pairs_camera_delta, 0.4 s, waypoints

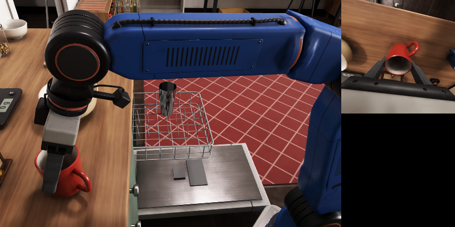R -233 107 543, -38 74 56, 13 64 -76, 81. Camera 1398, 4 -77 -64

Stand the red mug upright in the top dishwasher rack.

position x=+10 y=-35 z=-28 rotation rx=+0.0 ry=+0.0 rz=+0.1 grip=-10
